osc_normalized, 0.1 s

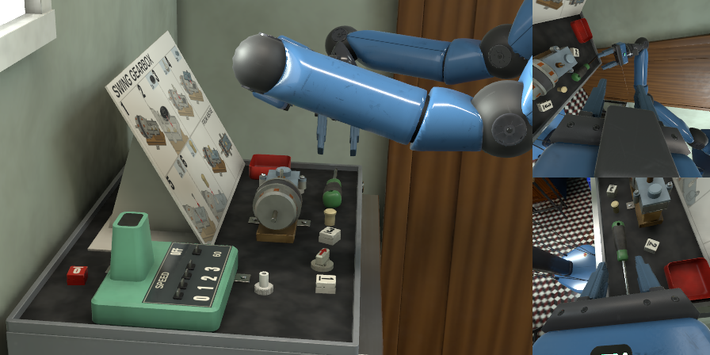R 579 -232 73, -5 70 -71, 100 7 0, 49. L 620 13 259, -8 -94 -32, -37 -27 89, 52. Base. Camera 428 1333 596, 17 -92 -35, -98 -18 2

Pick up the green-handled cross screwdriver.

[-0.002, 0.048, -0.058, 0.000, 0.000, 0.000, -0.05, 0.000, 0.000, 0.000, 0.000, 0.000, 0.000, -0.10, 0.000, 0.000, 0.000]
